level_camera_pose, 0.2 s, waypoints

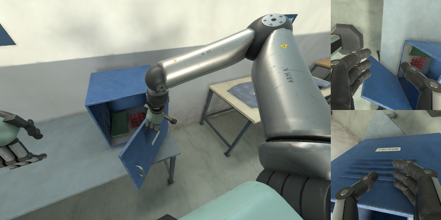R -47 451 397, -8 95 29, -42 23 -88, 28, tips 0 -24 145, 23 22 146, 0 22 147, -23 22 146. L -393 314 184, -7 98 17, -37 -18 91, 56, tips 0 38 145, 23 -36 147, 0 -36 147, -23 -36 147. Base. Head -22 42. Camera 868, 0 67 74, 100 0 0
R488613349492595529458523412028t500500500i500500500m500500500r500500500 L402579296493598517463482591056t500500500i500500500m500500500r500500500 B500500500 E500500

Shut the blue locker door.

R483613351491595530451522415028r500500501 L402579296494598517463482591056r500499499 E501500
